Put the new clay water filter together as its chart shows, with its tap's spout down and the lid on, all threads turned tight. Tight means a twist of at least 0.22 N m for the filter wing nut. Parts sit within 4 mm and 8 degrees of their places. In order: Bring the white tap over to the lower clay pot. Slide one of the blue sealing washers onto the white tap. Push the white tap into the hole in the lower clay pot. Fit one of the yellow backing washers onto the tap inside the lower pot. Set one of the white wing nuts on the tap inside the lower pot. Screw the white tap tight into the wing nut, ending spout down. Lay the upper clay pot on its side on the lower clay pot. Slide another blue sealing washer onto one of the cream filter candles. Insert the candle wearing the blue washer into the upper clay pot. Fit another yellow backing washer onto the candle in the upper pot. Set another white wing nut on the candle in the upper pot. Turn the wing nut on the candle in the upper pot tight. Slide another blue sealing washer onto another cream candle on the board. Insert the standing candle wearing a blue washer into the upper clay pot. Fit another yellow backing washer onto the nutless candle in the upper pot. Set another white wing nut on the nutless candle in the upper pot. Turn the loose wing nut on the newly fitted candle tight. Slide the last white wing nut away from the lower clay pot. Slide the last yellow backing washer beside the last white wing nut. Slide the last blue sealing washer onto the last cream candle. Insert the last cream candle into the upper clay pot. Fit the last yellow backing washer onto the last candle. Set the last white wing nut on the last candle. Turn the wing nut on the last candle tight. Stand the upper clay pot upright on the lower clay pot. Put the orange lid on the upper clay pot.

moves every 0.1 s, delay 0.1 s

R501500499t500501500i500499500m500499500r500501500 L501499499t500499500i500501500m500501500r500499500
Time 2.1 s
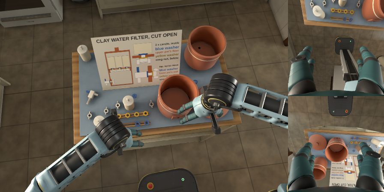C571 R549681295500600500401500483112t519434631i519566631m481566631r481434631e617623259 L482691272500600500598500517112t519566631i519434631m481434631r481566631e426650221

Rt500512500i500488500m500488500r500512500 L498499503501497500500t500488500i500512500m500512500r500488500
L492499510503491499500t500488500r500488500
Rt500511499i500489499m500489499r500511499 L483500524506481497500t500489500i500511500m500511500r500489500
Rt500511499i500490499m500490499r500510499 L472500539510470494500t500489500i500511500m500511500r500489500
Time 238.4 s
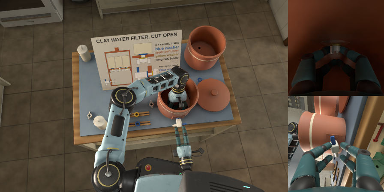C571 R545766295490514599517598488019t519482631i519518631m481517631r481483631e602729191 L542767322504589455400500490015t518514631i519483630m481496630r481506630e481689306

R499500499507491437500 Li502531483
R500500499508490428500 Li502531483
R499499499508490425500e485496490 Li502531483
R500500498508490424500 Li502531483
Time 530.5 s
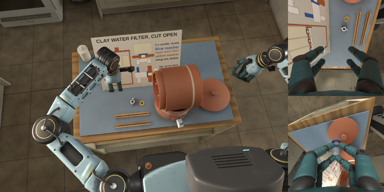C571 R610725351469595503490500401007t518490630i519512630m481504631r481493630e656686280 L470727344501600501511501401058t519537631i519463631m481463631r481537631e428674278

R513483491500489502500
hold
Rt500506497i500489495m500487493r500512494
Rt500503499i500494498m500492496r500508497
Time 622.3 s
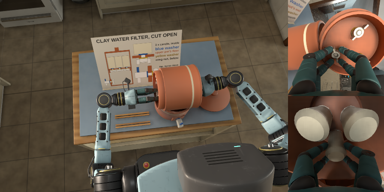C571 R545728332404524486488510599035t518474630i519525631m481524630r481476630e638713275 L513727328599503513507404471012t519514631i519485631m481488631r481514631e459731244

Ri505464482m505466484r505534483 L501500499577503511500i500502500m500497501
Ri505464482m505466484r505534483 L501500499578503510500
Ri505464482m505466484r505534483 L500500499578503510500m500496501
Ri505464482m505466484r505534483 L500499499578503510500i500503500m500496501
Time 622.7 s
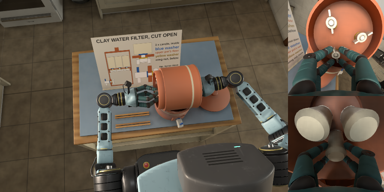C571 R545728332404524486488510599035t518474630i519525631m481524630r481476630e638713275 L513728328599504513513460409012t519514631i519485631m481489630r481514631e462732244

Ri505464482m505466484r505534483 L500499499578503510500m500499500r500498499
Ri505464482m505466484r505534483 L500499499578503510500
Ri505464482m505466484r505534483 L501501499578503511500m500501500
Ri505464482m505466484r505534483 L501501500578502511500i500502499
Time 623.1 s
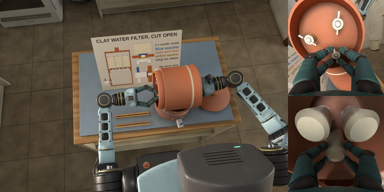C571 R545728332404524486488510599035t518474630i519525631m481524630r481476630e638713275 L513727328599503513510544411011t519514631i519487632m481486631r481512630e464732245

R500500499i505464482m505466484r505534483 L501500500578502510500e510501501
Ri505464482m505466484r505534483 L501500499578503510500i500501499r500501501
Ri505464482m505466484r505534483 L500500499578503510500
Ri505464482m505466484r505534483 L500499499578503511500
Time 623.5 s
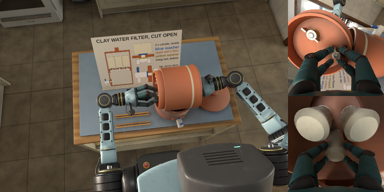C571 R545728332404524486488510599035t518475630i519525631m481524630r481476630e638713275 L513728328599503513500597475010t519514631i519488631m481486631r481513631e467733245

Ri505464482m505466484r505534483 L500499499578502511500
Ri505464482m505466484r505534483 L500500499576502510500
Ri505464482m505466484r505534483 L497500498558502508500i500501500
Ri505464482m505466484r505534483 L492500498535501505500
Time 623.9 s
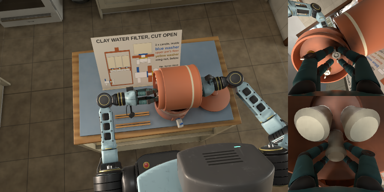C571 R545728332404524486488510599035t518475630i519525630m481524630r481476630e638713275 L513727328599503513490581557008t518511630i519487631m481487631r481514632e468733245

Ri505464482m505466484r505534483 L488499498510500502500t500503502
Ri505464482m505466484r505534483 L486499497492500499500r500497499
Ri505464482m505466484r505534483 L489499497471499496500t500501500
R500499499i505464482m505466484r505534483 L494499498451499493500t500499500i500500499r500499500
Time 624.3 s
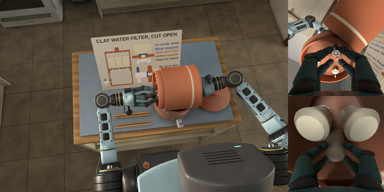C571 R545729332404524486488510599035t518475630i519525631m481524630r481476630e638713275 L511728328599504513488564576011t518514632i519487631m481487631r481514631e467733245

Ri505464482m505466484r505534483 L497499499436498491500t500499499i500499500r500501500
Ri505464482m505466484r505534483 L499499499429498490500r500501500e497499501
Ri505464482m505466484r505534483 L500500499427497490500
Ri505464482m505466484r505534483 L500500499426497490500
